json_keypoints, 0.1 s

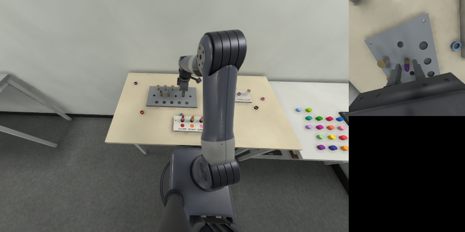R 550 114 55, 0 0 -100, -100 6 0, 32. Base. Camera 8 156 664, 50 2 -87, 4 -100 0
{"arm": {"points": [549.3, 114.0, 175.3, 575.6, 112.3, 55.3, 523.4, 115.6, 55.2]}, "base": [0.0, 0.0, 0.000]}

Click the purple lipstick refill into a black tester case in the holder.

{"arm": {"points": [549.2, 113.5, 158.5, 575.6, 111.9, 38.5, 523.3, 115.2, 38.4]}, "base": [0.0, -0.1, 0.000]}
